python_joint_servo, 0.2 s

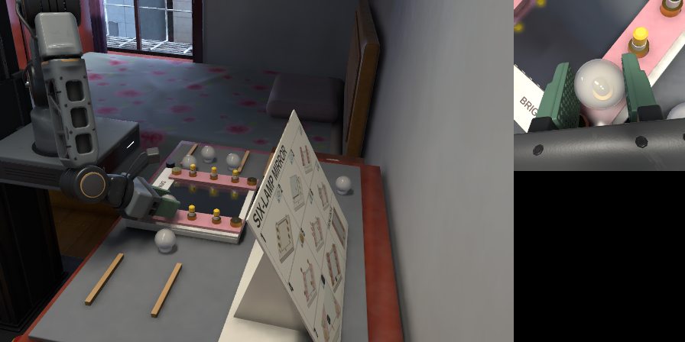R joints 52 39 120 71 65 24, 404 -184 67, 61 62 -50, 71 -71 -1, 39. Torso joints 440. Base. Camera 716 -966 599, -13 87 -47, 98 18 6
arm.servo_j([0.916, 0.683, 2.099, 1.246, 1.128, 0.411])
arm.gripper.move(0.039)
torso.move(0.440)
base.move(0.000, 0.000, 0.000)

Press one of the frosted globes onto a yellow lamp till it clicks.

arm.servo_j([0.911, 0.700, 2.092, 1.254, 1.123, 0.402])
arm.gripper.move(0.031)
